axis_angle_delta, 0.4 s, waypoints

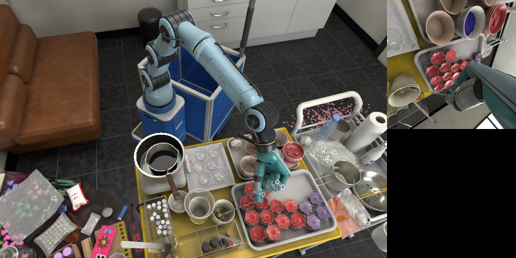R 644 733 1013, 87 23 -44, -49 53 -69, 0, tips 18 47 147, 20 61 149, 7 54 74, -12 51 67, -26 50 61. Camera 979 690 1784, -48 -29 -83, -53 85 0

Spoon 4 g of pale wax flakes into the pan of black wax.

position: -1.8 1.3 -1.3; rotation: -0.70 -0.71 0.01 14.1; thumb: 0.4 1.8 -0.7; index: 0.2 -1.2 -0.4; middle: 0.0 -0.1 0.1; ring: 0.0 0.0 0.0; little: 0.0 0.0 0.0
